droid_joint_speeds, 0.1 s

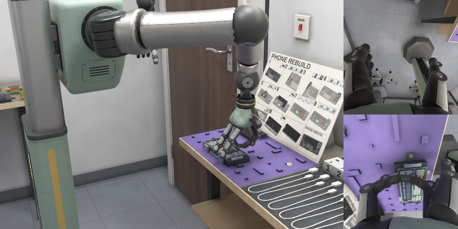R joints 98 45 -121 109 -64 -1 -27, 473 -242 46, -2 2 -100, -100 2 2, 0, tips 0 -9 127, 23 89 140, 0 3 128, -23 91 139. L joints 149 67 -137 133 -84 21 -122, 379 349 255, 0 0 -100, 0 -100 0, 126, tips 0 76 145, 23 -74 147, 0 -74 147, -23 -74 147. Torso joints 705. Base. Camera -225 -1324 632, 36 87 -34, 92 -40 -4

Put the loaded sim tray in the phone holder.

[-0.04, 0.11, 0.01, -0.70, 0.10, 0.48, -0.64, 0.81, 0.000, -0.019, 0.007, 0.000, 0.024, -0.015, 0.000, 0.023, 0.015, 0.000, 0.068, -0.052, 0.00, 0.00, 0.00, 0.00, 0.00, 0.00, 0.00, 0.00, 0.000, 0.000, 0.000, 0.000, 0.000, 0.000, 0.000, 0.000, 0.000, 0.000, 0.000, 0.000, 0.000, 0.000, 0.000, 0.00]
